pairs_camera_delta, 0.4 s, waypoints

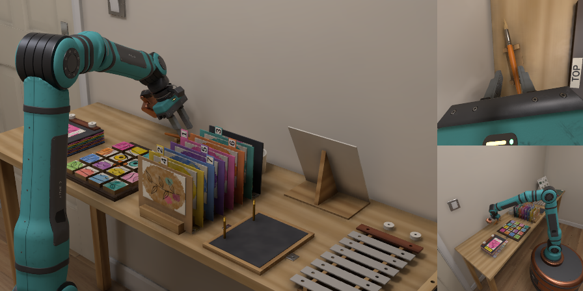R -107 -53 2017, 46 82 34, -49 56 -67, 34. Camera 817, 0 -92 -40

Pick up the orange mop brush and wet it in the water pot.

position x=+0 y=+27 z=+10 rotation rx=-0.1 ry=+0.4 rz=+0.1
